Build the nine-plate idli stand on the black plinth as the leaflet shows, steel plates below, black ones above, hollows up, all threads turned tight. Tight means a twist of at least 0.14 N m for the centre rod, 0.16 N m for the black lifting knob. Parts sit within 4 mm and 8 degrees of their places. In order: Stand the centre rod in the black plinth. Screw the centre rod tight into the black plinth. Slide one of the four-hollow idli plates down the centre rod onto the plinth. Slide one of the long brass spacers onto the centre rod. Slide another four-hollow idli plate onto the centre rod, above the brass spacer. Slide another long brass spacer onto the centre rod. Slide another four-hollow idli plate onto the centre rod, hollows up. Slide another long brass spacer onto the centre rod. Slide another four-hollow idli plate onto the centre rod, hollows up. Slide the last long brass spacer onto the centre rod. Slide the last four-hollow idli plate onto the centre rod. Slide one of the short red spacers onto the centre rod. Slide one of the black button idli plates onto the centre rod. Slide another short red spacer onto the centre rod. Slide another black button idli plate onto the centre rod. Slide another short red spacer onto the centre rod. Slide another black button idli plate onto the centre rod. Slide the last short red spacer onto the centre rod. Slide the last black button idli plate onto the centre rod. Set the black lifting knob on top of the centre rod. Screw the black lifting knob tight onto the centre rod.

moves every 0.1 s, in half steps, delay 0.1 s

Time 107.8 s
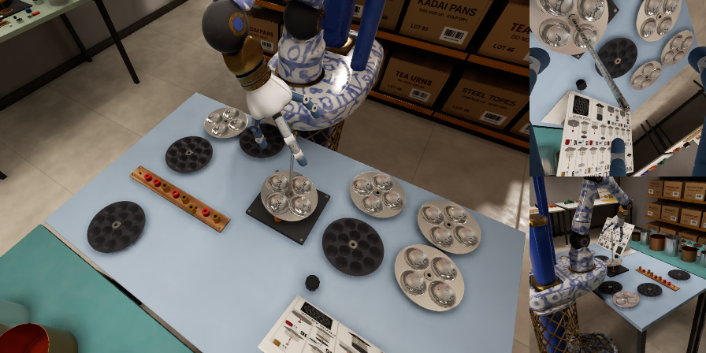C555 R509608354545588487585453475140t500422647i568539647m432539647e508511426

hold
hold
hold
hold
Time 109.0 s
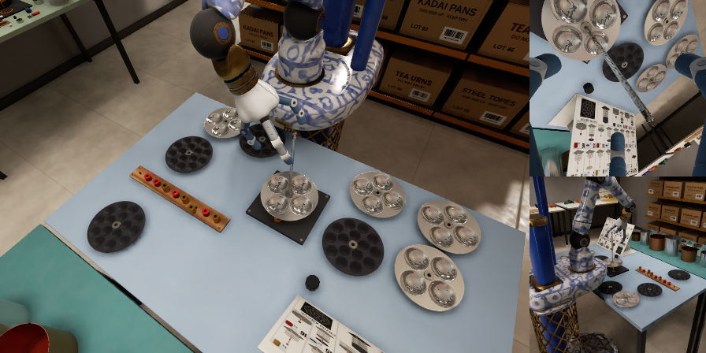C555 R502613356545588487585453475114t500435647i557533647m444532647e505512424

R463544504500496489500t500505500i490494500m510494500
R470548502499494485500t500506500i490494500m510494500
R473552499498492482500t500508500i490494500m510494500
R476554496498492482500t500508500i490494500m511494500e446544454
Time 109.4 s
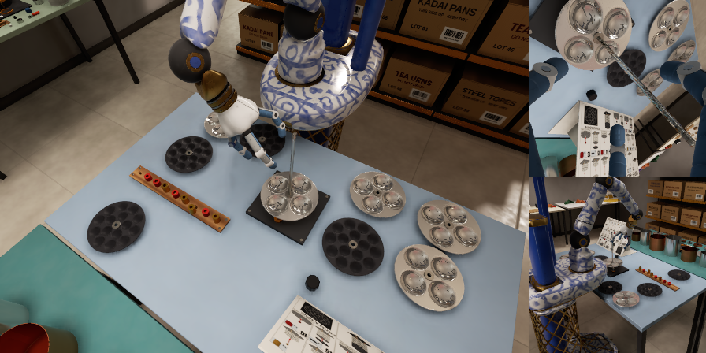C555 R494624357555583489580444480088t500442647i543525647m457524647e492519415

R479554495498492480500t500509500i490494500m511494500
R478556497496492480500t500509500i489494500m511494500
R478554497496492480500t500509500i489494500m511494500
R478554497496492480500t500511500i489494500m511494500
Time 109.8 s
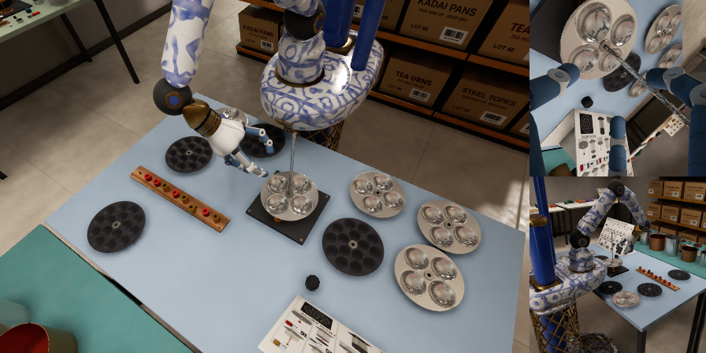C555 R490635356568573492572432486061t500454647i531518647m470517647e480531406

R479556495496492482500t500512500i495497500m505497500
R478556497496494482500t500513500i495497500m504498500
R478554497496494480500t500513500m502499500
R479554495495494479500t500503499i494497499m506497499
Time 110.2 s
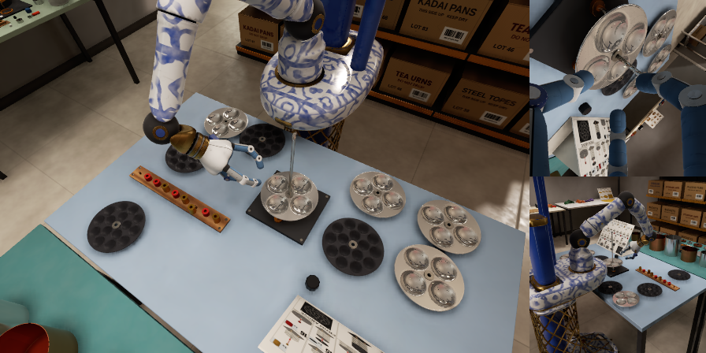C555 R486646355577563494563423491042t500467647i524514647m476514647e470543402

R479554495494494481500t500502500i499499500m501499500
R480554497496494482500t500503500
R486548497497496484500t500504500e476576485
R494538498496498488500i501501500
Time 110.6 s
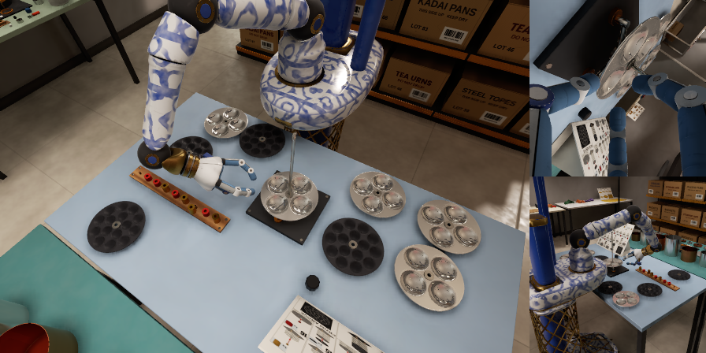C555 R481657354586551496551414496035t500473647i522512647m478512647e460561399

R503526499498498493500
R506518500499500497500
R511514500
R511510500
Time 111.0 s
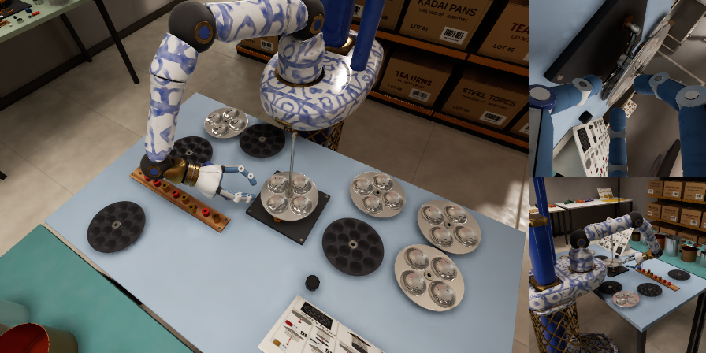C555 R482662354588547496547412498035t500474647i523513647m478513647e458570397

R508506501
R504504499
R502502501
hold
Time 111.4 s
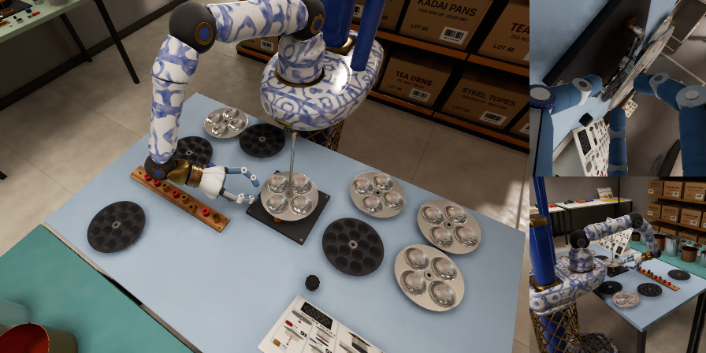C555 R483664354588547496547412498035t500474647i523513647m478513647e458571397

R500500500
hold
R502500501t500503500i498498500m503499500
R510500501t500505500i496497500m505498500
R519500500t500505500i496497500m505497500
R530500498t500505500i495498500m505497500
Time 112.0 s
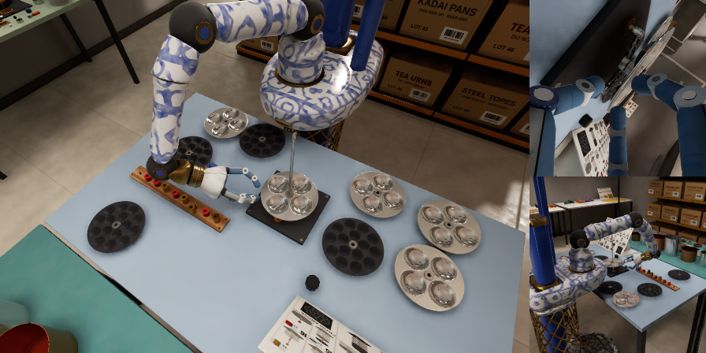C555 R485664354588547496547412498027t500478647i520511647m482511647e459570396

R536502500t500505500i495498500m505497500
R530502500t500505500i495498500m505497500
R517500500t500505500i495497500m505497500
Rt500505500i495497500m505497500
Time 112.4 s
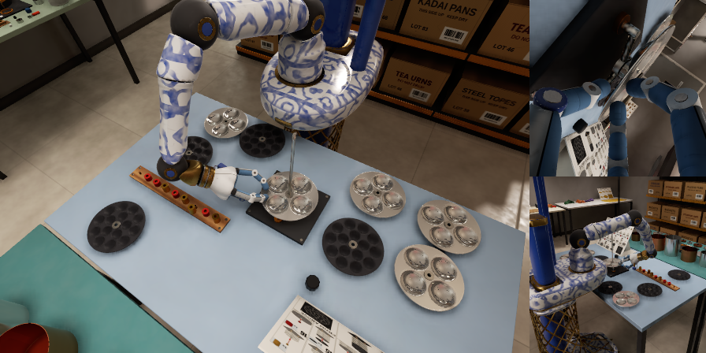C555 R491664354588547496547412498017t500484647i515509647m487508647e460569396

R502500501t500505500i495497500m505497500
Rt500503500i495497500m503498500
Rt500500499i495497499m500499499
Ri495496499
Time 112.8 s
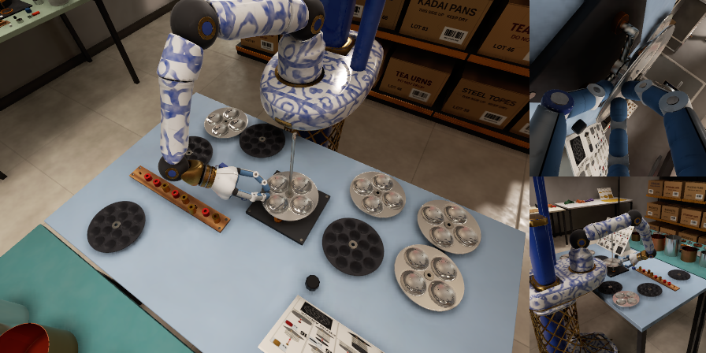C555 R492664354588547496547412498009t500487648i510507648m490507648e460568396

Rt500500499i495496499
Rt500503499i498498499m502498499
Rt500507498i495496496m507496497
Rt500509496i492494494m509494495
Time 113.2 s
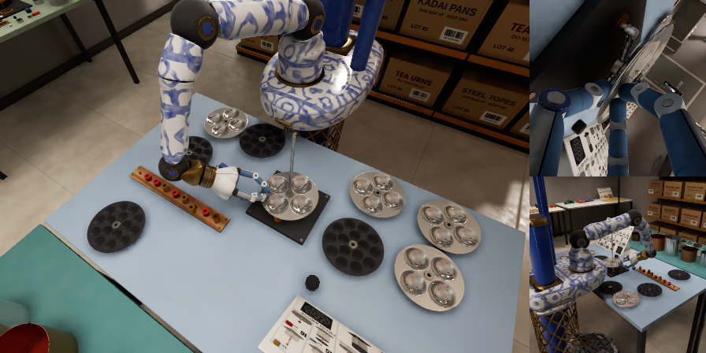C555 R492664354588547496547412498007t500485647i507506647m491506646e460568396

Ri493494495
R501500498m507495496
R499496496500496500500
R500494494500492500500
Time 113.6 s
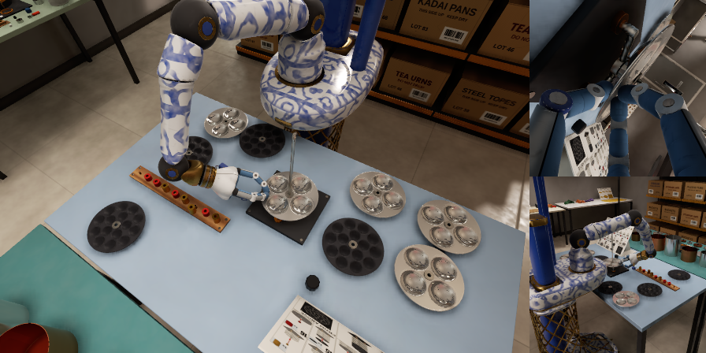C555 R492664353588547496547412499004t500487647i505506646m493506646e460568396

R500492494502490501500
R500490494502488501500
R500490494500488500500
R501490492500490500500
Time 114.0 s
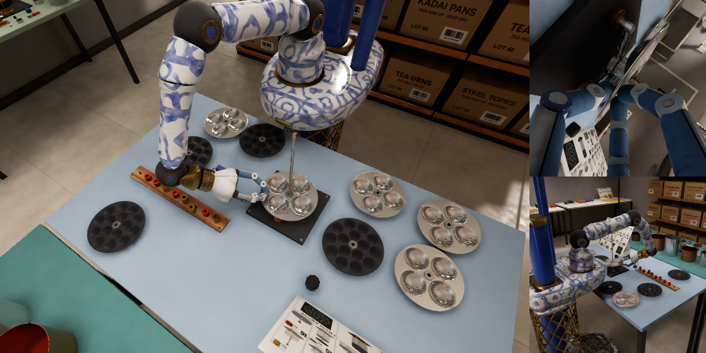C555 R492662352588547504547412502003t500488646i505505646m493505645e462569393

R501490492500490500500
R501490492500490500500
R503490492500488500500
R502490494500488500500
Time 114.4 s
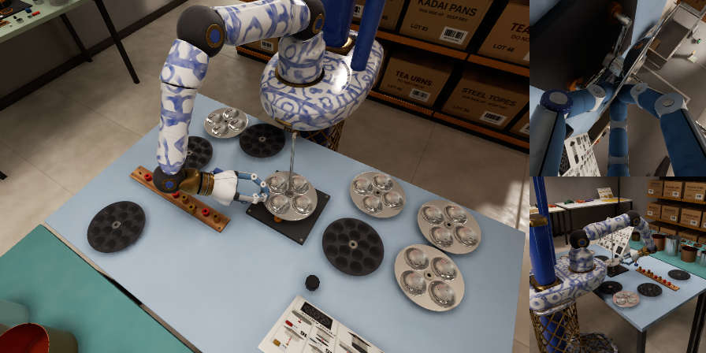C555 R492660351588547511547412505002t500488646i506505646m493505645e463570391

R501490492500490500500
R501490492500490500500
R501490492498490499500
R502490494498490499500
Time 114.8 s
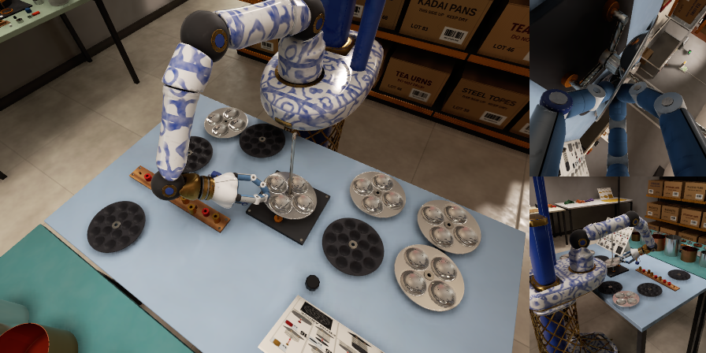C555 R492659349587547518546412509001t500487646i506503646m494503645e465571389

R499500502500502500500
hold
hold
hold
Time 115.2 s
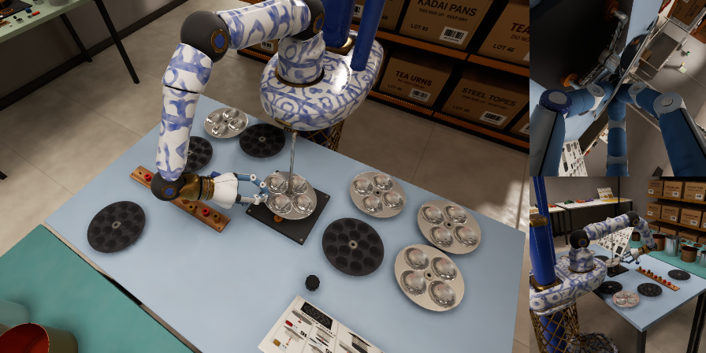C555 R492658350587547518546412509001t500487647i505502645m493502645e466572389

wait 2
R500502500
R500508500
R500514500500498500500
R500518500
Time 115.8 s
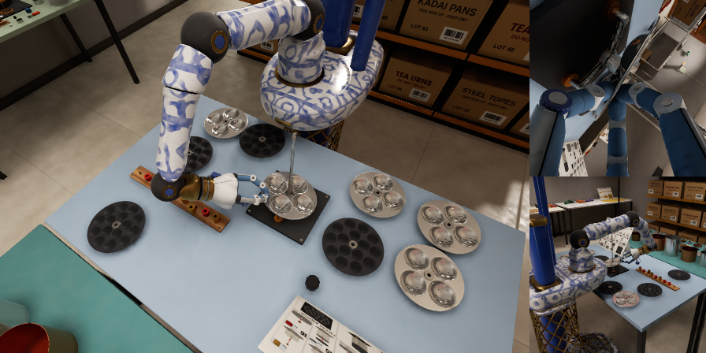C555 R492660349587547518546412509001t500487646i505503645m494503645e465573388

R501518498499496502500
R501518498
R501516498
R498510499500498500500
